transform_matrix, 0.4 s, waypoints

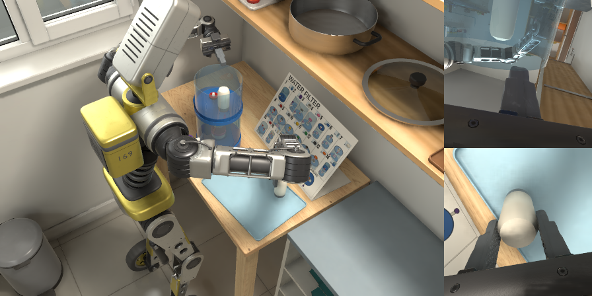R 435 -224 831, 1 0 -100, -98 18 0, 43. L 454 194 1101, -27 -95 -15, 96 -28 1, 0. Base. Camera -286 -911 2134, 36 55 -75, 83 -56 0
right matrix: -0.184 -0.983 0.005 0.435 -0.983 0.184 0.001 -0.224 -0.002 -0.005 -1.000 0.831; gripper: 0.043
left matrix: 0.056 0.960 -0.275 0.454 0.142 -0.280 -0.949 0.194 -0.988 0.014 -0.152 1.101; gripper: 0.000
base: 0.000 0.000 0.000

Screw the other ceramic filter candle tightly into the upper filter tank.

right matrix: -0.159 -0.987 0.001 0.436 -0.987 0.159 -0.006 -0.224 0.006 -0.002 -1.000 0.845; gripper: 0.033
left matrix: 0.049 0.960 -0.277 0.454 0.166 -0.281 -0.945 0.194 -0.985 0.000 -0.173 1.091
